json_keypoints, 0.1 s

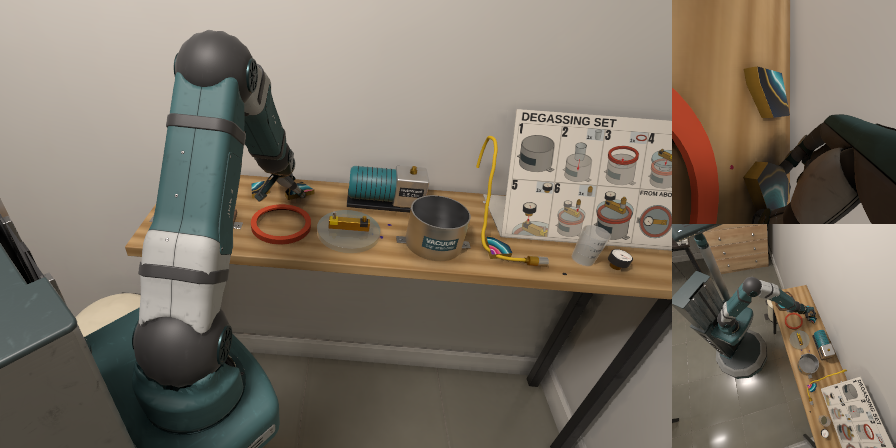R 571 351 16, 57 -16 -80, 27 96 0, 28, tips 15 16 124, 15 74 125, 6 44 71. Camera -74 -358 610, 61 53 -59, 69 -73 6
{"arm": {"points": [502.6, 370.3, 112.2, 564.7, 327.8, 15.6, 577.7, 373.8, 15.6], "thumb": [15.1, 15.9, 124.2], "index": [14.8, 73.9, 125.2], "middle": [6.3, 43.5, 70.8]}}

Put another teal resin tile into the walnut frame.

{"arm": {"points": [502.7, 370.3, 112.8, 564.4, 327.0, 16.1, 577.9, 374.8, 16.1], "thumb": [15.1, 13.9, 124.2], "index": [14.8, 75.9, 125.1], "middle": [6.3, 43.5, 70.6]}}
